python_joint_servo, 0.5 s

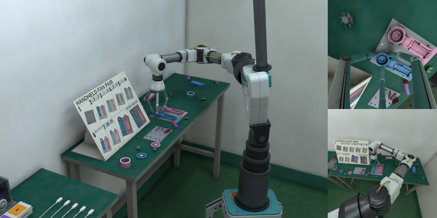R joints 77 66 -68 103 -99 93 66, 518 -315 24, 3 0 -100, -86 51 -2, 47, tips 0 -31 199, 25 14 200, -26 15 200. Torso joints 242. Base. Camera 551 1823 1097, -3 -90 -44, -100 3 0
arm.servo_j([1.348, 1.155, -1.188, 1.800, -1.720, 1.629, 1.147])
arm.gripper.move(0.047)
arm.move_thumb(0.000, -0.031, 0.199)
arm.move_index(0.025, 0.014, 0.200)
arm.move_middle(-0.026, 0.015, 0.200)
torso.move(0.242)
base.move(0.000, 0.000, 0.000)

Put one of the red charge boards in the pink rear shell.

arm.servo_j([1.358, 1.155, -1.181, 1.802, -1.713, 1.644, 1.149])
arm.gripper.move(0.050)
arm.move_index(0.027, 0.015, 0.199)
arm.move_middle(-0.027, 0.016, 0.199)
